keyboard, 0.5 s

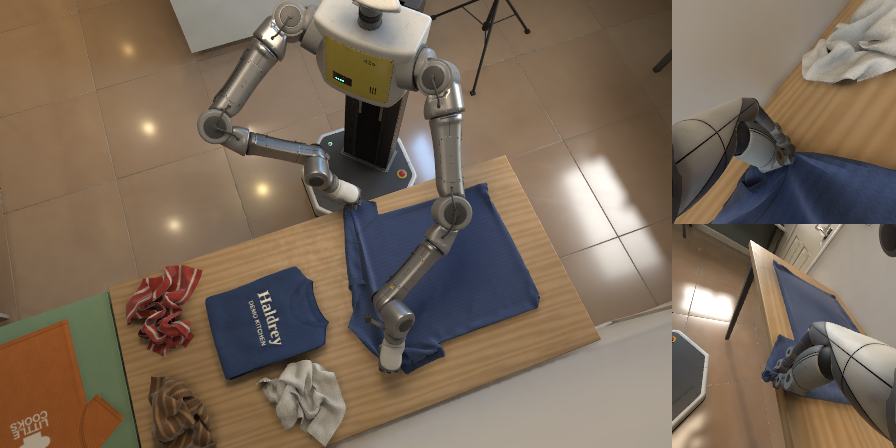R 50 1632 658, 0 100 0, 96 0 -28, 0, tips 17 40 136, 25 55 136, 6 56 136, -11 51 132. L 157 1632 109, 0 100 0, 10 0 100, 0, tips 17 -40 135, 24 -54 136, 6 -53 136, -11 -52 132. Base. Camera 2459, 0 94 33, 100 0 0

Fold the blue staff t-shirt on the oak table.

R> z32 thumb -4 -38 7 index 2 32 4 middle 0 23 3 ring 0 19 0 L> z33 thumb -5 36 7 index 3 -32 5 middle 1 -27 2 ring 0 -19 0
